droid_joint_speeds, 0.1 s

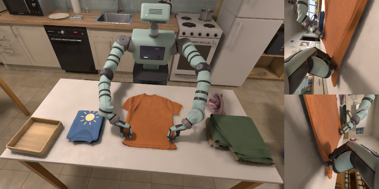R joints 75 30 -43 39 121 -60 -88, 732 -116 834, 55 14 -82, -7 99 12, 0, tips 12 38 102, 18 46 105, 3 45 104. L joints 98 39 -120 47 9 40 33, 728 151 834, 56 -11 -82, 0 99 -12, 0, tips 15 -39 102, 18 -49 105, 4 -45 104. Torso joints 187. Base. Camera 1162 -9 1610, -72 -4 -70, -8 100 2

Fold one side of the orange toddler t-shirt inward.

[0.00, 0.00, 0.00, 0.00, 0.00, 0.00, 0.00, 1.00, 0.000, 0.015, -0.005, 0.000, 0.000, 0.000, 0.000, 0.000, 0.000, 0.00, 0.00, 0.00, 0.00, 0.00, 0.00, 0.00, 1.00, 0.000, 0.000, 0.000, 0.000, 0.000, 0.000, 0.000, 0.000, 0.000, 0.000, 0.000, 0.000, 0.00]
